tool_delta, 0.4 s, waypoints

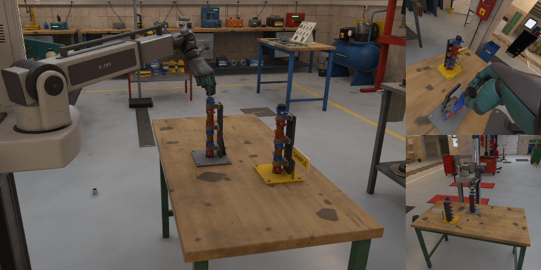R 28 341 1453, 20 97 11, 44 1 -90, 22, tips 16 29 122, 24 66 123, 6 67 122, -8 29 64, -17 31 57. Base. Camera 637, 0 34 94, 100 0 0

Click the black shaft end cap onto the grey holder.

R498500514500500499485t501515495i498488497m500494498r500500499l500500501 B500500500
